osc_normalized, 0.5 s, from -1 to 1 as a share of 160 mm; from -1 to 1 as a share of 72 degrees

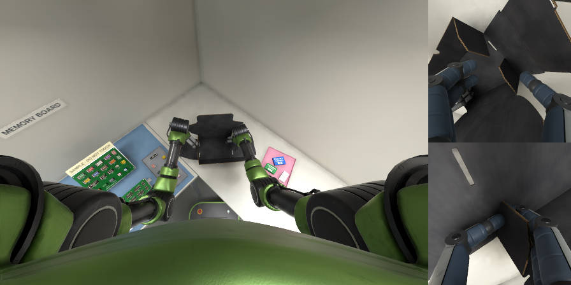R 562 -112 16, 26 42 -87, 11 88 45, 0, tips 0 -1 140, 12 13 147, -12 11 147. L 509 141 125, -6 -30 -95, 67 69 -26, 60, tips 0 38 146, 12 -39 147, -12 -38 146. Base. Head 0 63. Camera 93 0 938, 45 0 -89, 0 -100 0

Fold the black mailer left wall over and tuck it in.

[0.000, 0.000, 0.000, 0.000, 0.000, 0.000, 1.00, 0.000, 0.000, 0.000, 0.000, 0.000, 0.000, 0.000, 0.000, 0.000, -0.046, 0.389, 0.007, -0.047, 0.082, 0.157, 0.31, 0.000, -0.043, 0.000, 0.000, 0.042, 0.000, 0.000, 0.042, 0.000, 0.000, 0.000, 0.000, 0.000, 0.000]
